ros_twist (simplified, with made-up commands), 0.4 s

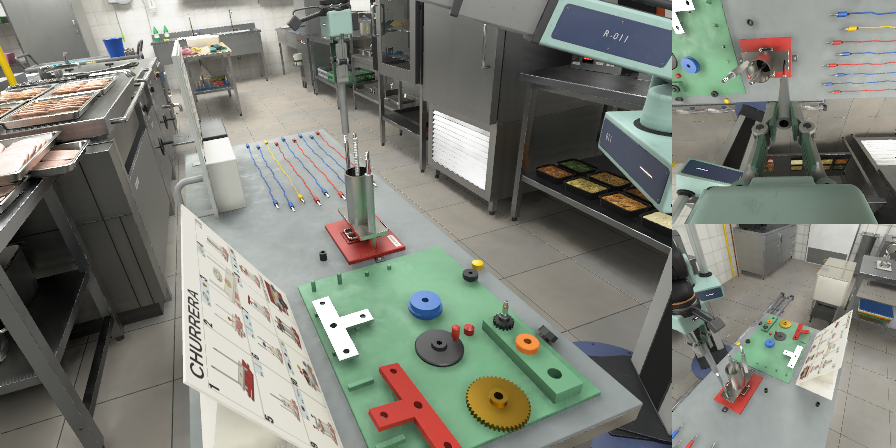R 758 -3 402, -1 1 -100, 51 -86 -1, 17. Base. Camera 543 965 568, 23 -84 -49, -97 -21 -9

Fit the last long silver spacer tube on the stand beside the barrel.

twist: {linear: {x: 0.000, y: 0.000, z: -0.026}, angular: {x: 0.00, y: 0.00, z: 0.00}}
gripper: {position: 0.000}
cmd_vel: {linear: {x: 0.000, y: 0.000}, angular: {z: 0.000}}
